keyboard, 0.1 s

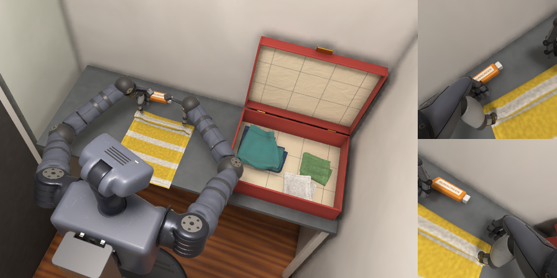R -3 1418 1031, -17 98 -13, 30 17 94, 39, tips 15 20 124, 21 74 126, 4 74 126, -12 75 122, -27 76 109. L -196 1419 1094, 6 98 -20, -30 -18 -94, 40, tips 15 -19 124, 21 -74 125, 4 -74 125, -12 -75 122, -28 -76 109. Base. Camera 1484, 6 83 55, 100 -7 0

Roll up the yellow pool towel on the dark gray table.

R> x6 thumb 0 4 -1 index 0 -6 0 middle 0 -5 0 ring 0 -4 0 little 0 -5 0 L> f1 x5 thumb 0 -4 0 index 0 4 0 middle 0 5 0 ring 0 5 0 little 0 3 0
